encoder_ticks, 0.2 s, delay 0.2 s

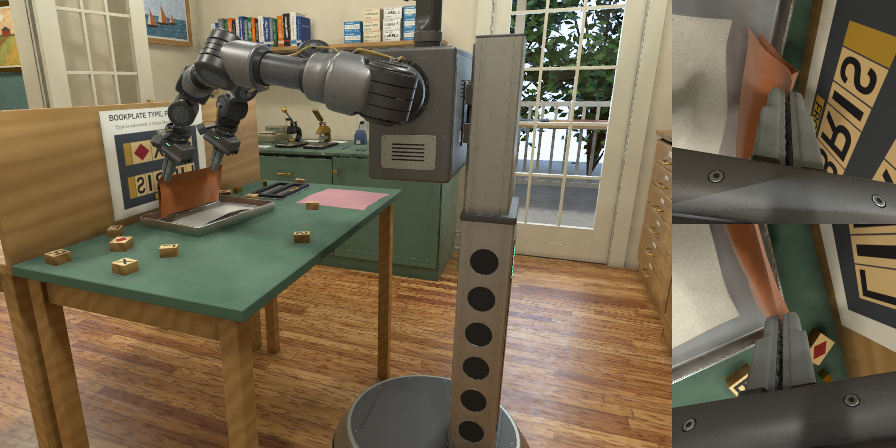R joints 106 -2 -125 58 -58 6 72, 742 -93 140, 45 -6 -89, 88 -12 46, 2. L joints 103 1 -124 52 -52 10 52, 767 96 140, 45 -6 -89, 88 -13 46, 2. Torso joints 681. Base. Camera -197 1157 384, 37 -89 -28, -92 -38 -1
3250,2027,623,2705,1392,2119,2869,2,3225,2058,641,2644,1459,2164,2635,2,681,0,0,2048

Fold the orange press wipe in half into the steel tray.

3230,2042,631,2754,1406,2061,2897,0,3207,2083,651,2702,1477,2103,2655,0,681,0,0,2048
